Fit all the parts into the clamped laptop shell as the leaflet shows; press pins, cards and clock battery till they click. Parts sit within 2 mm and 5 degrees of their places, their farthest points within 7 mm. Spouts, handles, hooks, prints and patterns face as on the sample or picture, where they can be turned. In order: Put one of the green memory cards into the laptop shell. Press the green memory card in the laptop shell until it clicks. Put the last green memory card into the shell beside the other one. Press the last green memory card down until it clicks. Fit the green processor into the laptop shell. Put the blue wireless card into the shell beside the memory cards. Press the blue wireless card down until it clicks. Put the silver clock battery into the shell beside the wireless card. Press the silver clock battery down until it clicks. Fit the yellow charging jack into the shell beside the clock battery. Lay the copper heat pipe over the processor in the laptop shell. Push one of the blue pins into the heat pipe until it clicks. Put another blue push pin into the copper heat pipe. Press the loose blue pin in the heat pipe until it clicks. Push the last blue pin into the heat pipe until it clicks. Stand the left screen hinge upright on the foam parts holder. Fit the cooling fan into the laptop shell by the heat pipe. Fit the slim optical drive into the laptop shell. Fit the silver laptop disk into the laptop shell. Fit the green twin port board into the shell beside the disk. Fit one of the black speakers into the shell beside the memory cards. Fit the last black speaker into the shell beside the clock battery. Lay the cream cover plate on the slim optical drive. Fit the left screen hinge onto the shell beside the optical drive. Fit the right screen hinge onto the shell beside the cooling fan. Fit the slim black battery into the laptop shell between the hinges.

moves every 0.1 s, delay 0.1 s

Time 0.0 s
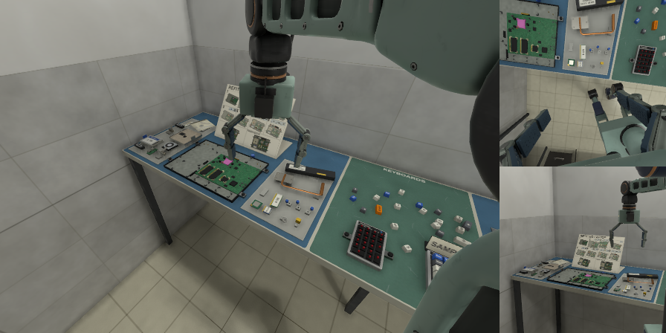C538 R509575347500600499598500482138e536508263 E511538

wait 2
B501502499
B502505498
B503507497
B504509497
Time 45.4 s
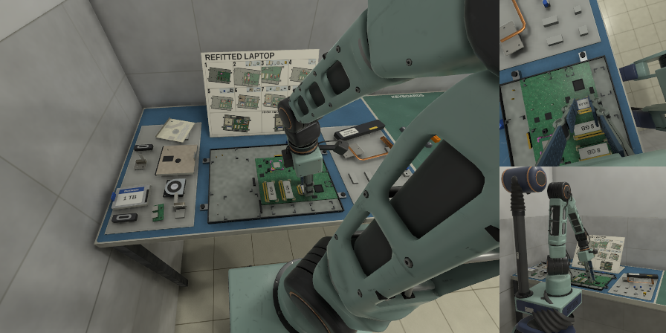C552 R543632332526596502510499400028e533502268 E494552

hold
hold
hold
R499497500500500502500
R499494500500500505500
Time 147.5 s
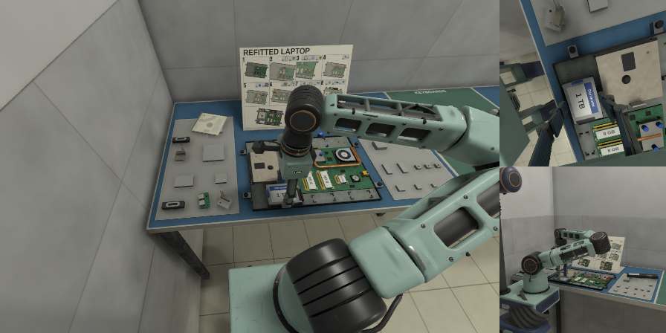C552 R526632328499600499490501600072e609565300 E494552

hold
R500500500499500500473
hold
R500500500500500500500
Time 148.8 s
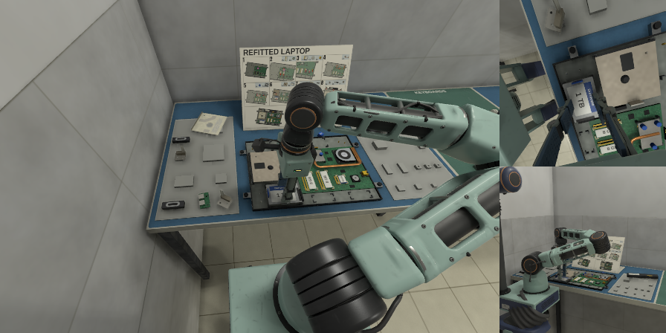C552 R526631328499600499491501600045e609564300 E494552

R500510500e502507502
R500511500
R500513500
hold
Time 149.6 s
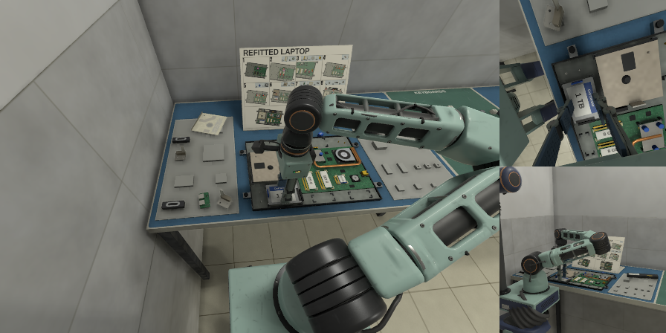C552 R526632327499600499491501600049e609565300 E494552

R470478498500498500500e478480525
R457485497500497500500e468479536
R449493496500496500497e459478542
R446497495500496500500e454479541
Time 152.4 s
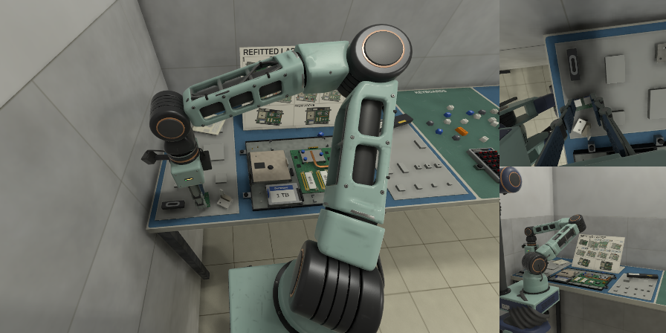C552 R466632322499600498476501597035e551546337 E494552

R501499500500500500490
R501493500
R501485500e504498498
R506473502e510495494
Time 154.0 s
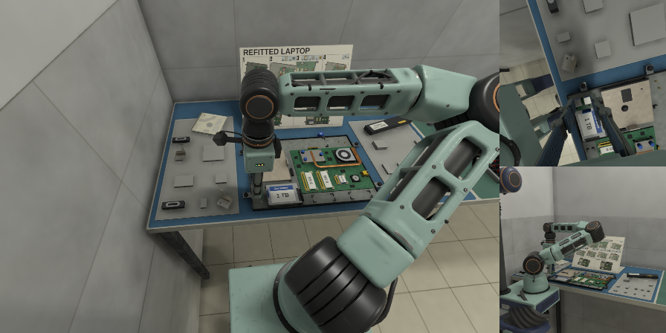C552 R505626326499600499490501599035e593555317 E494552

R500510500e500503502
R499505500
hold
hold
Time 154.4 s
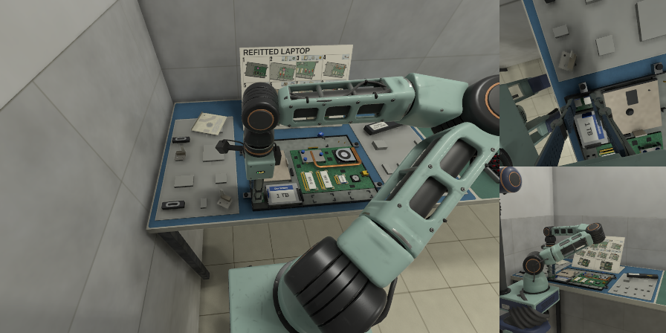C552 R505630326499600499490501599035e593556318 E494552

hold
R500503500500501499500
R499505500
R499506500
R500505500
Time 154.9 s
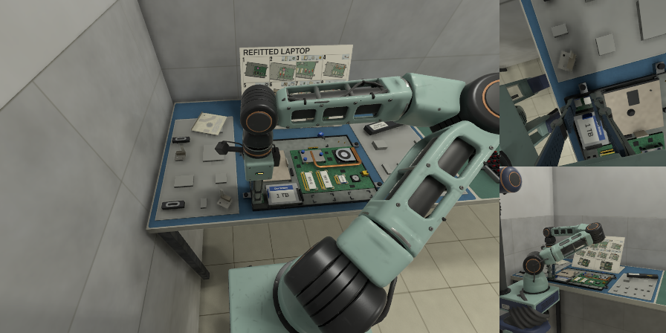C552 R505631325500600499491501600035e592555318 E494552

R500505500
R500504500
R500502500
hold
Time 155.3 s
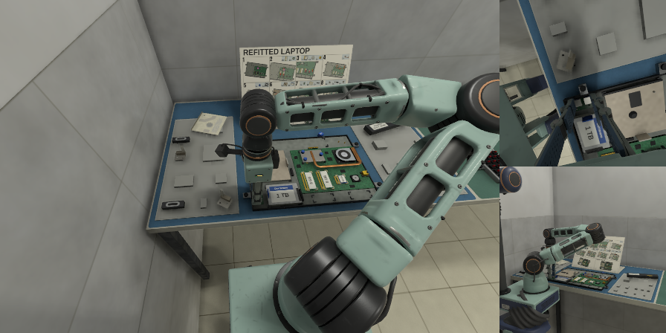C552 R505633326500600499491501600035e592556319 E494552

hold
R500500500
R500499499500501500510
R500499499500501500505
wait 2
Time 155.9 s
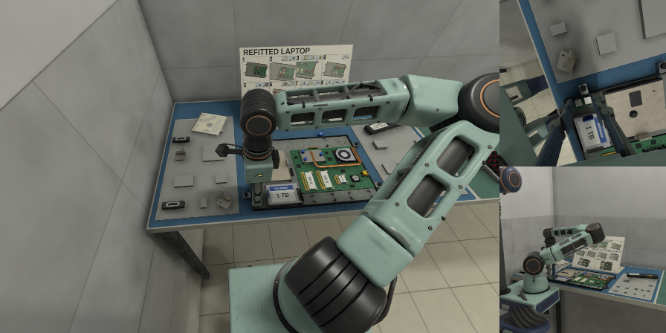C552 R505633325500600499492501600040e592556319 E494552

R500499500
R500491500
R498482500
R485473498
R469470496500499500496e470481515
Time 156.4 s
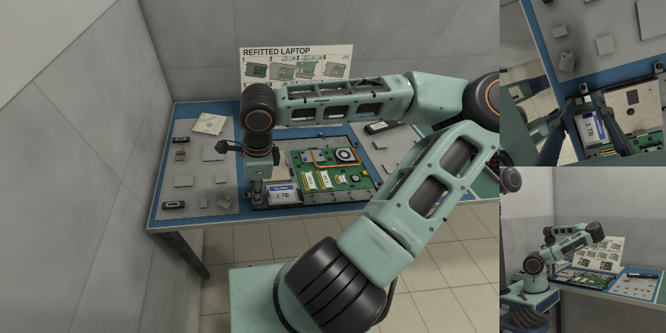C552 R505629325500600499492501600040e592554318 E494552

R455478494e457479523
R448488494499500500494e448479525
R445494493e444481522
R444497493e443485519
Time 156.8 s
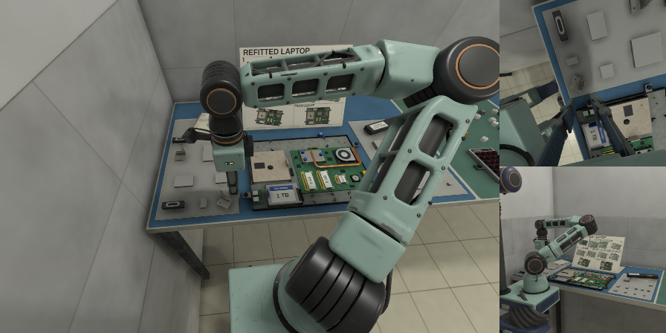C552 R487619323500600498491502600033e574545326 E494552

R444498492e443488516
R445499493501500501495e446492512
R447503493e447496509
R451509494e452501508
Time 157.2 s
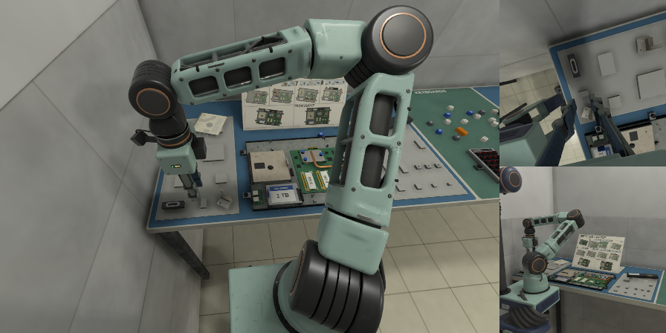C552 R460618319501600498491502600029e542538334 E494552

R464518496
R479523498
R491520500500499502500
R498514500
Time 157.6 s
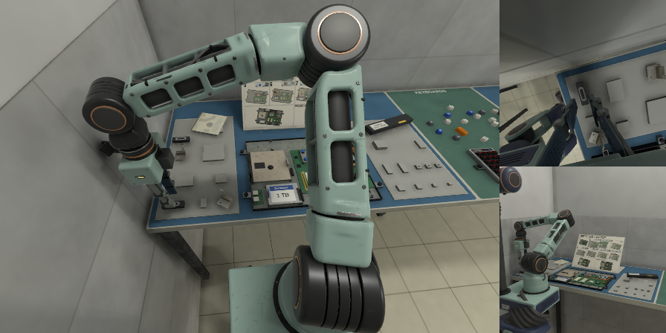C552 R446626317501600499491502600029e530541336 E494552

R501507500500500501500
hold
hold
R500500500
R500501500
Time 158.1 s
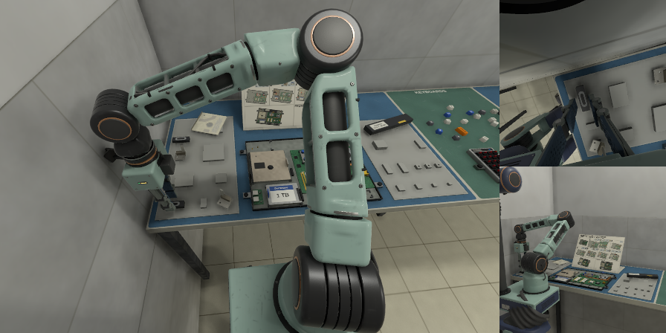C552 R446628317500600498491502600028e530541336 E494552

R499505500
R499509500
R499509500
R500506501
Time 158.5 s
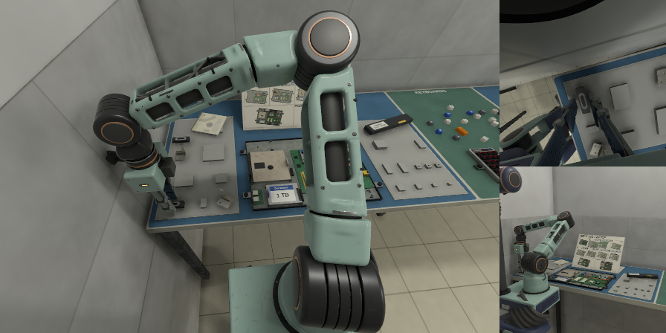C552 R446631317500600498491502600029e530542337 E494552

hold
hold
R500500499500500500482
hold
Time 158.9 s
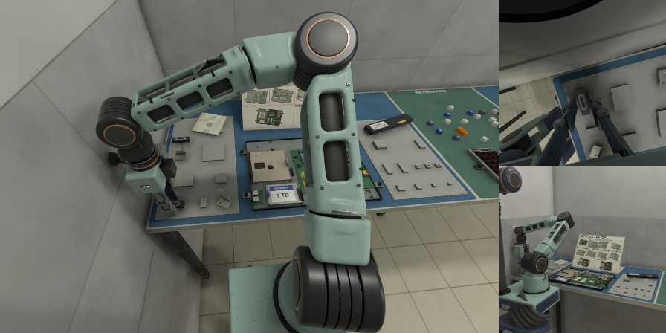C552 R446632317500600498491502600028e529542337 E494552

hold
hold
hold
hold
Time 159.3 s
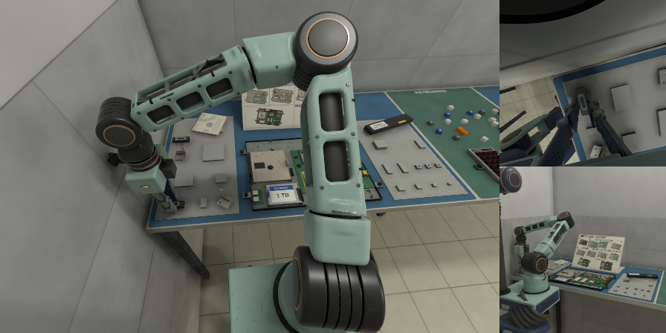C552 R446632317500600498491502600018e529542337 E494552

R500498500
R502492500e505500500
R508485500e511497498
R525485498e527493495
R541488496e542492492
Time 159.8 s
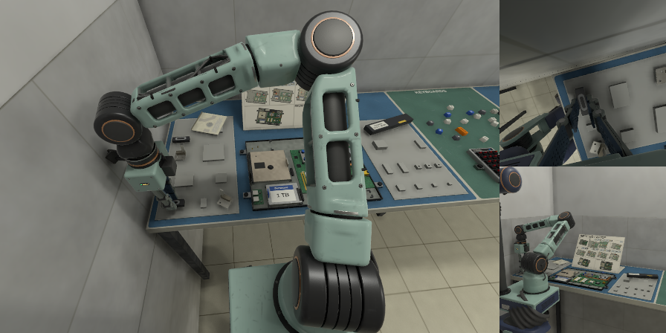C552 R449628317500600499491501600018e535541336 E494552

R551492495e552495489
R552497496e553500488
R553500496e554504486
R555500495e556508483
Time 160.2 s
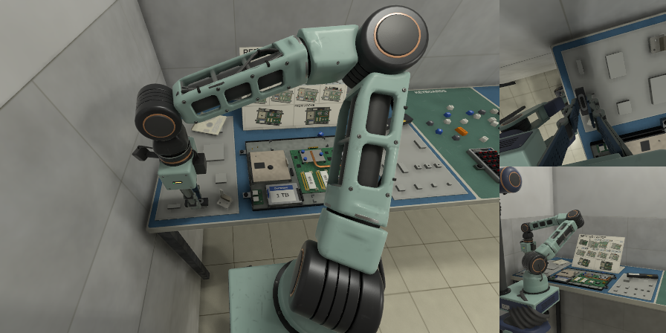C552 R470625315499600499491501600018e559540330 E494552

R556500497e558513479
R555500499e557517476
R554500501e556521472
R554499502e554525468
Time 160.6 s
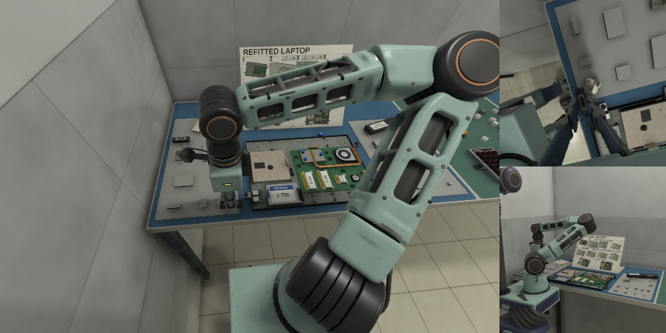C552 R494624314498600499491501600018e586548319 E494552

R553499504e551527463
R554499506e547530459
R555500508e542533456
R553500510e535531455
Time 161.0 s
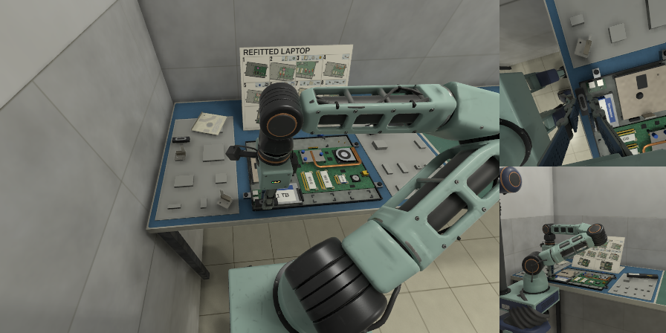C552 R518624317498600499490501600018e608562301 E494552

R553500511e528521448
R553499512e520509444
R553500512e513500443
R549503512e507494448
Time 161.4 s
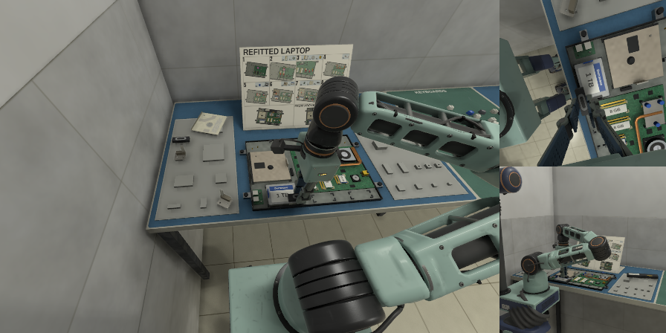C552 R538624321498600499490501600018e617568283 E494552

R539510509e502493461
R527515507e502501476
R514514504
R504511502
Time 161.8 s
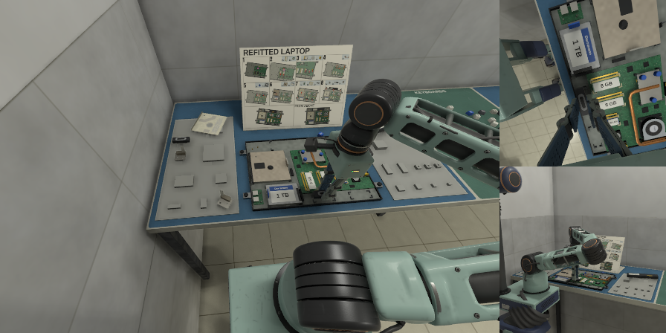C552 R555628325498600499490501600018e619568266 E494552

R500506500
hold
hold
hold
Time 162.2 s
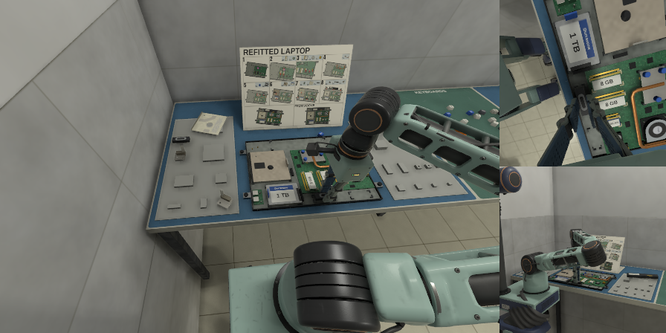C552 R556631325499600499490500600018e619569265 E494552

R499503501
R499506501499500500500
R499506501
R500505501
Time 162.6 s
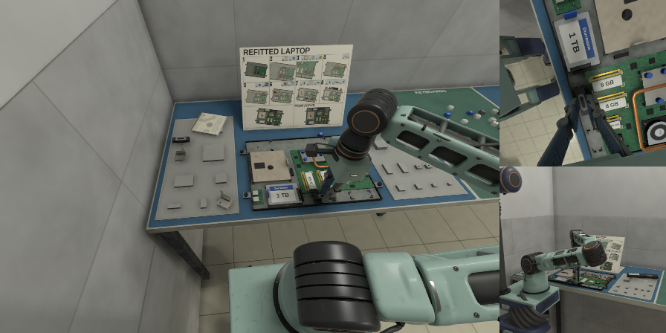C552 R556633325499600498490502600018e619570266 E494552

hold
hold
R500500500
R500499500499500500510
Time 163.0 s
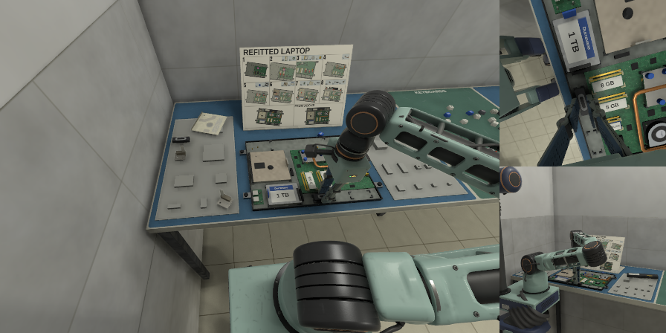C552 R556633326499600499490501600018e620570266 E494552

R500499500499500500505
R500500500500500500500
hold
R500499500
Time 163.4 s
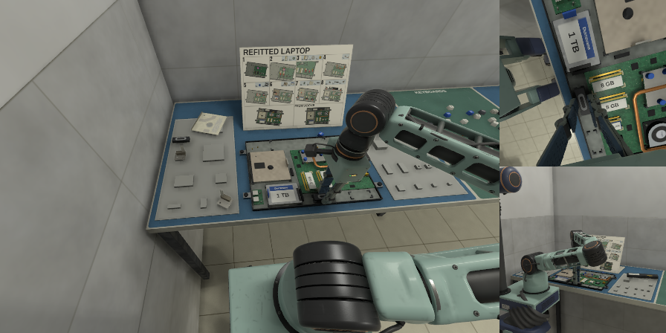C552 R556633326499600498490502600023e619570267 E494552

R499492500
R496485502
R482485509
R466488518e489481544
